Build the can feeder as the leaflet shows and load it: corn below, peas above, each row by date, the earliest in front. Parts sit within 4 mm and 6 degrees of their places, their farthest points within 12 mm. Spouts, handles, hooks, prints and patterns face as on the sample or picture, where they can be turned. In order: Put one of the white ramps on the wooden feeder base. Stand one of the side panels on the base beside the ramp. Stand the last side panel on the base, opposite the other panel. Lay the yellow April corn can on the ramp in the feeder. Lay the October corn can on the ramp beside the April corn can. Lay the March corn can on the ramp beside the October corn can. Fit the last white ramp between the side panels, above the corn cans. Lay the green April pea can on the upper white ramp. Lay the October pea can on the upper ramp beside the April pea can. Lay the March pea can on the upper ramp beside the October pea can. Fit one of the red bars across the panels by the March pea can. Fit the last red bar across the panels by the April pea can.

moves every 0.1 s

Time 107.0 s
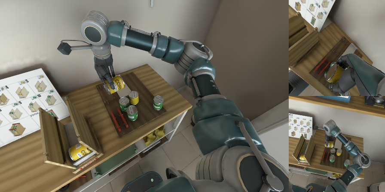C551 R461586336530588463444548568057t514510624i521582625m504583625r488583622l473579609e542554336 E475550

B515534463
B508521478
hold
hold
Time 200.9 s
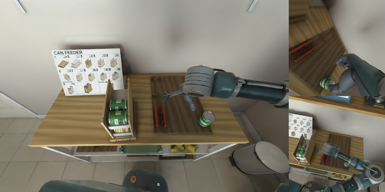C552 R551604323543589487491518598070t515504624i521590625m505590625r487590622l473592608e610547274 E509552

R557523498508504490500e525513459
R555527497507505490500e519517463
R552532497507505489500e514517469
R545534497507505488500e510516478
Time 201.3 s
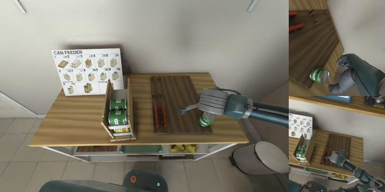C552 R578617323557582494501507600070t515504624i521590625m505590625r487590622l473592608e618553259 E509552

R535533497506505489500
R524529498505505491500
R514521499504503494500
R506512499502501497500
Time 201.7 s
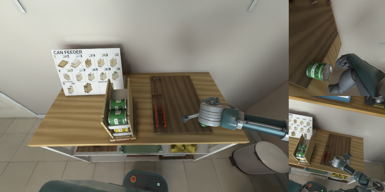C552 R588628322565576496506500600070t515504624i521590625m505590625r487590622l473592608e619558256 E509552

hold
hold
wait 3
R498499500
hold
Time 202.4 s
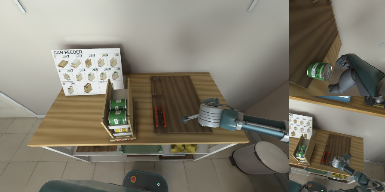C552 R588628322565576496506500600070t515504624i521590625m505590625r487590622l473592608e619559256 E509552

R498499500
hold
hold
R499504499t500497500i500502500m499502500r500503500l500502499
R499509499500501500500t500495500i500505500m499505500r500505500l500504498
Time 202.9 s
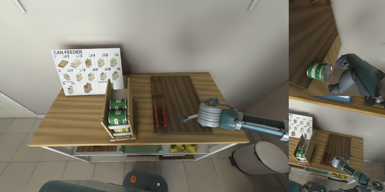C552 R588629323565576496507500600071t515504624i521590625m504590625r487591622l473592608e619559257 E509552

R498517499
R498523500
R499525500e495509508
R499523499
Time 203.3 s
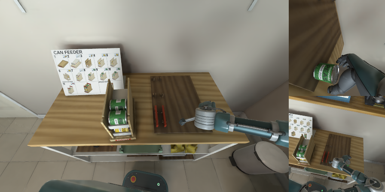C552 R588638323565576495507500600080t514500624i521595625m504595625r487595622l473592608e617563260 E509552

R499516499
R499509499500500500500
R499503499
hold
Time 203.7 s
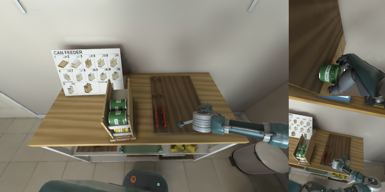C552 R588643322565576495508500600080t514500624i521595625m504595625r487595622l473592608e616565261 E509552

hold
Rt501504500i500493500m500495500r500496500l499494501
Rl499494501
Rt500504500i500494500m500495500r500496500l499496501
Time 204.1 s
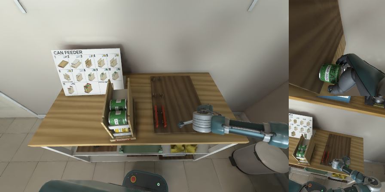C552 R588643322565576495507500600071t515503624i521588625m504590625r487591622l473584611e617565261 E509552

Rt500504500i500494500m500495500r500496500l499501499
Rt500505500i500494500m500495500r500496500
Ri500494500m500495500r500496500l499503498
Rt500504500i500494500m500495500r500495500l499503498
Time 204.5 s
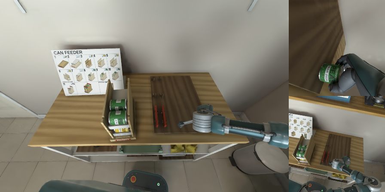C552 R588643322565576495507500600062t515507624i521583625m504584625r487587622l473583611e617565261 E509552

Rt500499500i499500500m500495500l499503498
Rm500495500r500495500l499508498
Rt500501500i500499500m501500500r500494500
Rt501517499i500492500m500497499r500494500l499506498
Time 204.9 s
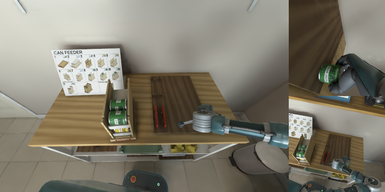C552 R588643322565576495507500600062t515505624i521583625m504581626r487581622l473588610e617565261 E509552

Rt502532495i500484498m500493498l500501500
Rt503541492i499479497m500489498l500498500
Rt502539492r500494499l500497501
Rt502540491i499476496m501486497
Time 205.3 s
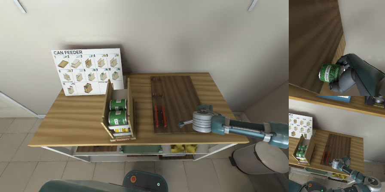C552 R588643322565576495507500600057t515510625i521582625m504582625r487578622l472587610e617565261 E509552

R499496499
R499490499r501494499
R499483499
R499475500
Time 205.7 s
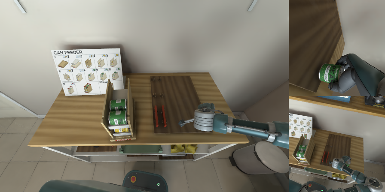C552 R588638322565576495507500600057t516509625i520581625m504581625r487577622l472587610e617564260 E509552

R498468500500501500500
R497464503498501504500e504482492
R495466507495500510500
R493471514494499517500
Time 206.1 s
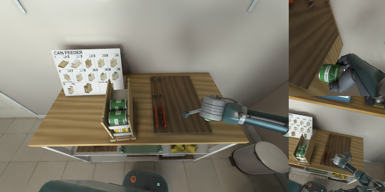C552 R586625325557582491508506600057t516509625i521581625m504581625r487577622l472587610e619557256 E509552

R490479521492498524500
R487488526492496529500
R484496529494494533500
R485503529497493534500
